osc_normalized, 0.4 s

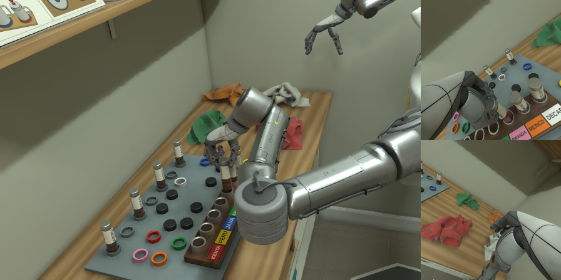R 471 -399 1102, 0 0 -100, 100 0 0, 104, tips 9 -10 133, 25 112 135, 7 113 135, -11 113 131. L 588 234 960, 0 0 -100, -99 -14 0, 22, tips 15 -31 134, 25 -70 135, 6 -69 135, -11 -46 60. Base. Camera 64 1085 1602, 48 -73 -49, -86 -49 -12

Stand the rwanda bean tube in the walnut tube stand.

[0.000, 0.000, 0.000, 0.000, 0.000, 0.000, -1.00, 0.000, 0.000, 0.000, 0.000, 0.000, 0.000, 0.000, 0.000, 0.000, 0.000, 0.000, 0.000, 0.001, 0.010, -0.126, 0.000, 0.000, 0.000, 0.87, 0.000, -0.006, -0.001, 0.000, 0.000, 0.000, 0.000, 0.000, 0.000, 0.000, 0.000, 0.000, 0.000, 0.000, 0.000]
